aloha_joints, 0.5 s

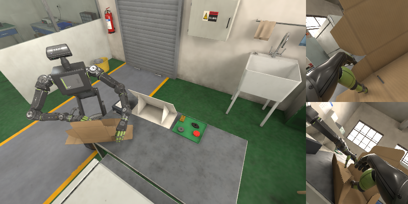R joints 52 29 -70 101 18 -13 41, 519 86 889, 41 62 -67, 38 55 74, 43, tips 14 18 124, 21 75 125, 4 75 125, -12 76 121, -28 78 109. L joints 62 39 -58 47 125 -33 -55, 711 280 845, 38 -40 -83, -79 34 -52, 72, tips 16 7 125, 22 -60 125, 4 -101 125, -13 -101 122, -28 -100 104. Torso joints 337. Base. Camera 1412 352 1825, -69 23 -69, 35 94 -3
[1.084, 0.681, -1.017, 0.828, 2.174, -0.582, -0.954, 0.75, 0.016, 0.007, 0.125, 0.022, -0.060, 0.125, 0.004, -0.101, 0.125, -0.013, -0.101, 0.122, -0.028, -0.100, 0.104, 0.915, 0.506, -1.225, 1.758, 0.311, -0.234, 0.717, 0.44, 0.014, 0.018, 0.124, 0.021, 0.075, 0.125, 0.004, 0.075, 0.125, -0.012, 0.076, 0.121, -0.028, 0.078, 0.109, 0.337, 0.000, 0.000, 0.000]

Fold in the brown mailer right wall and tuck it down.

[1.035, 0.652, -0.959, 0.792, 2.214, -0.590, -1.061, 0.78, 0.011, 0.010, 0.123, 0.022, -0.059, 0.125, 0.004, -0.101, 0.125, -0.013, -0.101, 0.122, -0.028, -0.101, 0.104, 0.838, 0.422, -1.197, 1.770, 0.188, -0.302, 0.748, 0.42, 0.015, 0.020, 0.124, 0.021, 0.075, 0.125, 0.004, 0.075, 0.126, -0.012, 0.076, 0.121, -0.028, 0.078, 0.109, 0.337, 0.000, 0.000, 0.000]
